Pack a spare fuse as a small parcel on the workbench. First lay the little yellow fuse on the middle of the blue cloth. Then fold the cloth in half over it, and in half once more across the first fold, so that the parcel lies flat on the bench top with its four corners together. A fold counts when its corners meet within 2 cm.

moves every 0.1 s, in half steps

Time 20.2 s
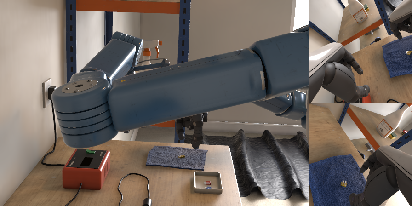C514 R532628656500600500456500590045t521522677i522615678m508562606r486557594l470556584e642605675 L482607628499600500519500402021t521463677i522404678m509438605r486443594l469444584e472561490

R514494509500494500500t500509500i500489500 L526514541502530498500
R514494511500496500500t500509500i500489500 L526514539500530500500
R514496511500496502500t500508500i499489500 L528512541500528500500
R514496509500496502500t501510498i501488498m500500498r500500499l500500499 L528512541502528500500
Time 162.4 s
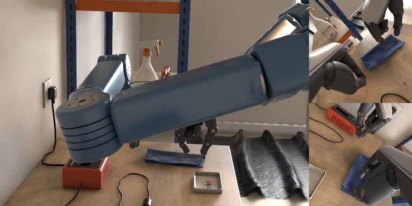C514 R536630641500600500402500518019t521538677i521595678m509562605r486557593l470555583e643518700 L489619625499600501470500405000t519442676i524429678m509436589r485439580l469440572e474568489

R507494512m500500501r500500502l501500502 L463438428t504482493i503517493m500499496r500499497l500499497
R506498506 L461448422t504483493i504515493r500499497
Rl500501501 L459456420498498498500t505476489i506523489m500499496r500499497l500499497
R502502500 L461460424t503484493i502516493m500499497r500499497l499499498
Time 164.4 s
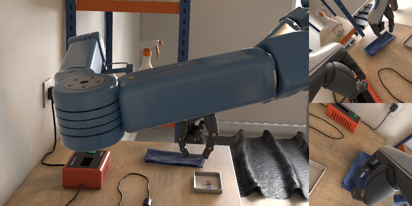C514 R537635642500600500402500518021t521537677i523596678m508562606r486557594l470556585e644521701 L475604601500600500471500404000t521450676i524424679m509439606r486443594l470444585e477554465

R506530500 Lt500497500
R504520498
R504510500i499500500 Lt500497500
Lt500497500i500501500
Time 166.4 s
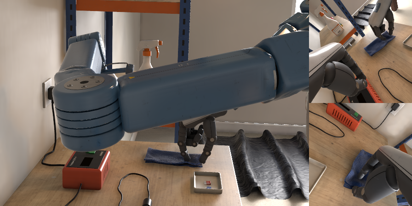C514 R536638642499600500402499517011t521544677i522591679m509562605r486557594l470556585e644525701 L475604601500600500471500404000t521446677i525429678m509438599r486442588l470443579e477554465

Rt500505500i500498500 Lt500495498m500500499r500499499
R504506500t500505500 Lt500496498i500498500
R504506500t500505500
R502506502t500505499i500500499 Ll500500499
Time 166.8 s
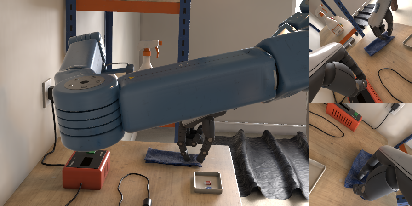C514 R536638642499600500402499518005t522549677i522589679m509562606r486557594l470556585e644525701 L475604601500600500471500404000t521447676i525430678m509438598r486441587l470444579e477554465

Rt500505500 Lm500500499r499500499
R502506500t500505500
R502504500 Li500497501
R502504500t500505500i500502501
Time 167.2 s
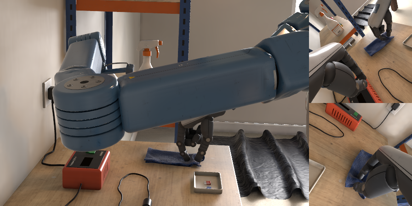C514 R535638642499600500402499518000t522554677i522588677m509562606r486557594l470556585e643525701 L475604601500600500471500404000t521447676i525430678m509438597r485442586l469443578e477554465

R500504500t500505500 Li500497500
R500506500t499505500
R500506500t500506499
R500504500t500506499
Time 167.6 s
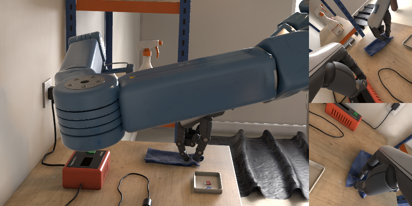C514 R535638642499600500402499518000t521559677i522587677m509562606r486557594l470556585e643525701 L475604601500600500471500404000t521446676i525429678m509438597r485442586l469443578e477554465

Rt501507498i500497500m500500499r500500499l501500499 Li500497500
Rt501511496i501491498m500500496r500500496l501500496
Rt502516494i502486496m500499495 Lt500497499
Rm500500495r500500496l501501496
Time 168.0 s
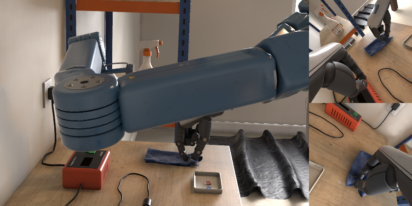C514 R534638642499600500402499518000t521560677i522585677m509562602r486557591l470556581e642525701 L475604601500600500471500404000t521447676i525429678m509438597r485442586l469443578e477554465

Rm500500495r500500496l501501496
R506504500m500500495r500500496 Li500496501
R504498500500500496500m500500496r500501496l500501497
R500488502498500494500m500500496r500501496l500501497
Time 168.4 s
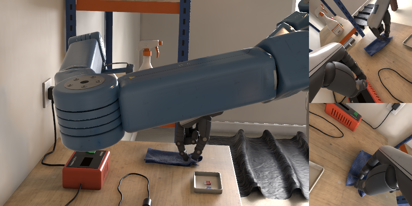C514 R534638642501600500402501518000t521560677i522585677m509562596r486557585l470557577e642524701 L475604601500600500471500404000t521447676i526429678m509438597r485442586l469443578e477554465

R492474504498500490500m500500496r500501496l500501497
R482462505497500484500m500500496r500501496l500501497
R470458505497500478500m500501496
R460462506495500474500r499502498l500501498
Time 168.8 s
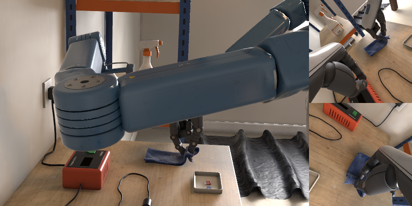C514 R530631643513599497402514517000t521560677i523585677m510563591r486558581l469559573e635513697 L475604601500600500471500404000t521447676i526429678m509438597r485442586l469443578e477554465

R450468510495500470500m500502498r499502498e428464457
R445476512495500468500e430502463
R443486512493500466500r500502499
R445498512493500468500
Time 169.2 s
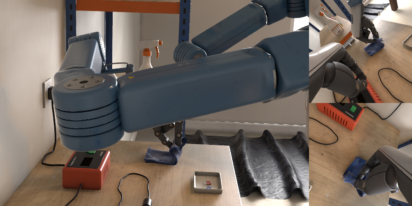C514 R519627646537592492409538516000t521560677i523585677m510564589r486561580l469559572e620511688 L475604601500600500471500404000t521447676i526429678m509438597r485442586l469443578e477554465

R444508510493500470500
R446516508495500470500
R450524508495500474500
R458526506497500480500
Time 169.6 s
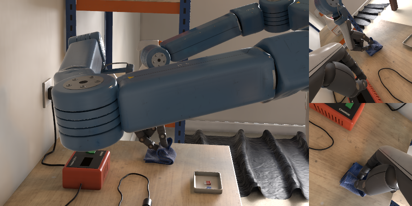C514 R509630648555583487418556514000t521560677i523584677m510564589r486561580l469559572e603522678 L475604601500600500471500404000t521447676i526429678m509438597r485442586l469443578e477554465

R474522507499500488500
R486514505500500494500
R496506504
hold
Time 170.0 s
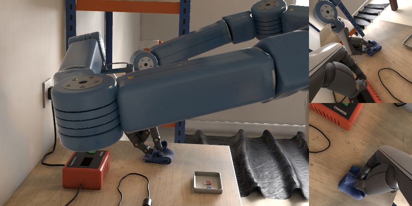C514 R505633649561578486423562513000t521560677i523584677m510564589r486561580l469559572e596529672 L475604601500600500471500404000t521447676i526429678m509438597r485442586l469443578e477554465

hold
hold
R504498500t502521492i502484494l500500501
R506498498t504535484i505469487m499499502r500499501l501500502
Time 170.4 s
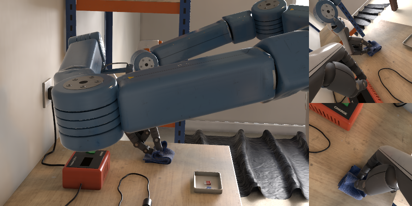C514 R505633649560579487422562513000t521561677i522584677m510564589r486561580l469559573e596529672 L475604601500600500471500404000t521447676i526429678m509438597r485442586l469443578e477554465

R510498498t507549474i509457478l501500501e492500494
R510496498t507548474m500500501
R510496498t504533483i506468486m500500503r500499502l501499502
R508496498t502502496i502491497m500497506r500496505l500500505
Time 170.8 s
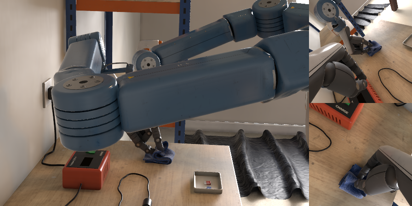C514 R506633648560579487422561513000t521561676i522584677m509563591r486560581l469559574e597527673 L475604601500600500471500404000t521447676i526429678m509438597r485442586l469443578e477554465

R506496500t500480500i499508501m500499508r500498507l501498505
Rt499478500i498512501l501497508
R506496500t499478501i497515502m500500504r500500504l501497505
Rt500491501i499506501m499500503r500500503l500498504
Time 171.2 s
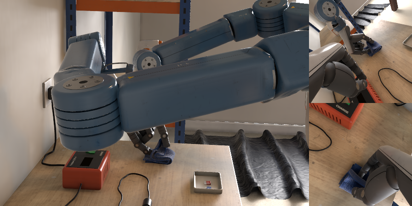C514 R507633648560579487422561513018t521539676i521594678m509562599r486558589l470555582e597527673 L475604601500600500471500404000t521447676i526429678m509438597r485442586l469443578e477554465

R504494500t500499500i500500501m499500503r500500503l500500503
Rt500503500i500498500m500500503r500500503
R504494500m500500503r500500503
Rm500500503 Li499497500
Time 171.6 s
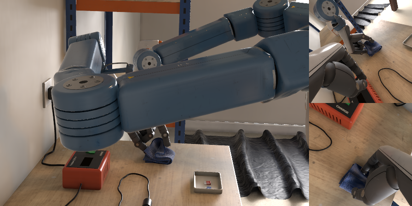C514 R507632648560579487422561513018t521538677i521595678m509561603r486557593l470555585e598526673 L475604601500600500471500404000t521447676i526429678m509438597r485442586l469443578e477554465

R504496498m500501503
R504496498
R504494500
R504494500 Li500496501
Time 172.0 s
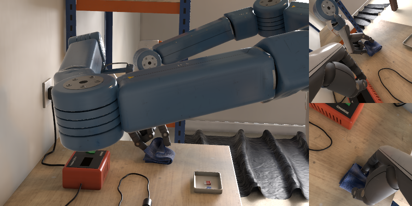C514 R507632648560579487422561513018t521539677i521595678m509562605r486557593l470555585e598526674 L475604601500600500471500404000t521447676i525430678m509438597r485442586l469443578e477554465

R502494500
R498494500
R490490502
R482488503
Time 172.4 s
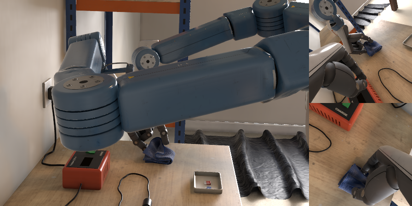C514 R506631648560579487422561513018t521539677i521595678m509562605r486557593l470555585e597526673 L475604601500600500471500404000t521447676i525429678m509438597r485442586l469443578e477554465

R476484505e475526477
R474480503502498504500e481528483
R476472505504498510500e492512494
R482462505503500514500
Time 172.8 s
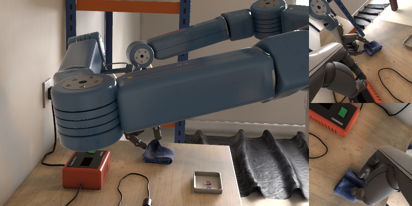C514 R499627650558581488420559513018t521539677i521595678m509562605r486557593l470555585e595528671 L475604601500600500471500404000t521447676i525429678m509438597r485442586l469443578e477553465

R494456506503500520500
R502450504505500528500
R512452507507500532500
R518456505505500530500
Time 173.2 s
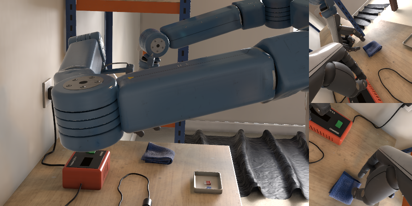C514 R498617651539592493410540516018t521539677i521594678m509562605r486557593l470555585e605520679 L475604601500600500471500404000t521447676i525429678m509438597r485442586l469443578e477554465

R516468503503500522500e541470528
R512478503501502514500
R506488500500502508500
hold
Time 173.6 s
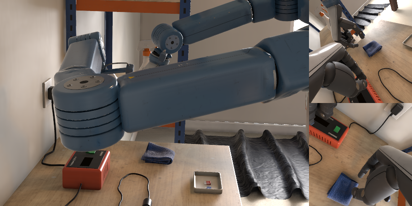C514 R499614651530595494406531517018t521539677i521594678m509562605r486557593l470555585e612514684 L475604601500600500471500404000t521447676i525429678m509438597r485442586l469443578e477554465

hold
hold
hold
hold
R508504502502500506500 Lt500500499i500493501
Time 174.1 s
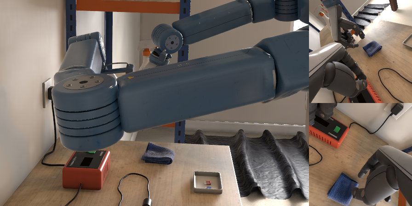C514 R499614652530595493406531517018t521539677i521594678m509562605r486557593l470555585e612514684 L475604601500600500471500404000t521447676i525429678m509438597r485442586l469443578e477554465

R516512505503500512500 Lt500513501i498476504m500500504r500500503l501500502
R528526511505502520500 Lt500527501i497465503m499500507l501501505
R534536511505504528500 Lt500529500i497464501m499500508r500500503l501501506
R538540512505504532500 Lt500519499i497474498r500500503l501501503
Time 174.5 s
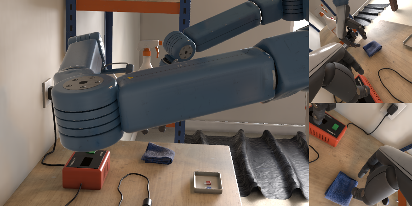C514 R502619654517599497403517519018t521539677i521594678m509562605r486557593l470555585e620514689 L475604601500600500471500404030t521470677i523398681m509438604r485442590l470444583e477554465

R536542510505502530500e547528532 Lt500507499i499491497m500500502r500500503l501500502
R526540505503502520500e529532521 Lt500501500i499499498
R514538501502500510500 Lt501499501i500503499r500501502
R506534500500500504500 Li500502500
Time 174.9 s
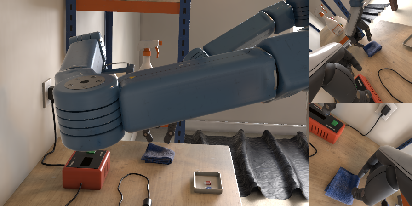C514 R506628655501600500402501520018t521539677i521594678m509562605r486557593l470555585e628520694 L475604601500600500471500404042t521477676i522390679m509438606r486442592l470445585e477554465

R504530500500500502500
R504526500 Lt500499500r500500501
R504520500 Li500501500
R504512500 Lt500499500i500501499
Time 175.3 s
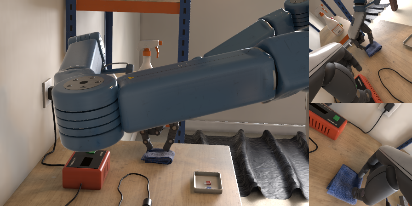C514 R506634655500600500402500520018t521539677i521594678m509562605r486557593l470555585e628525695 L475604601500600500471500404040t521476677i522391679m509438606r486443594l470445585e477554465

R504502500
R504490500 Lt500499500
R504478500e494484496 Li500501500
R502466500
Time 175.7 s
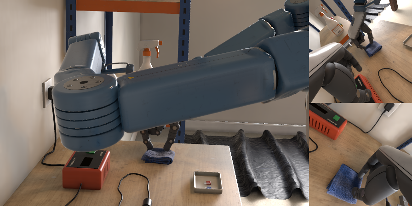C514 R507633655500600500402500520018t521539676i521594678m509562605r486557593l470555585e629524695 L475604601500600500471500404038t522475677i522392678m509438606r486443594l470445585e477554465

R502460498
R504466498
R502474500
hold
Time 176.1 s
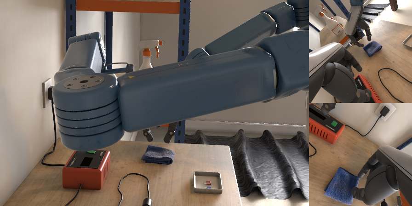C514 R507626655500600500402500520018t521539677i521594678m509562605r486557593l470555585e630519695 L475604601500600500471500404038t521475676i522393678m509438606r486443594l470445585e477554465

hold
R504498498
hold
hold
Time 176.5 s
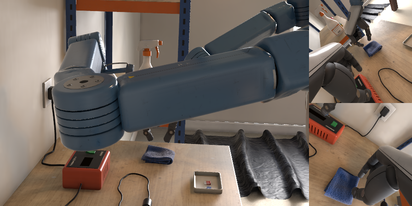C514 R507626655500600500402500520018t521539677i521594678m509562605r486557593l470555585e630519695 L475604601500600500471500404038t521475676i522393678m509438606r486443594l470445585e477554465

hold
hold
hold
hold
